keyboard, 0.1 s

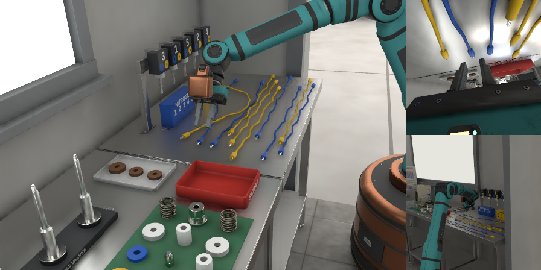R -27 494 1096, -24 76 -60, 93 0 -37, 27. Camera 1349, -2 44 90, 100 6 0

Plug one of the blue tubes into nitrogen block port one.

> a2 f10 s3
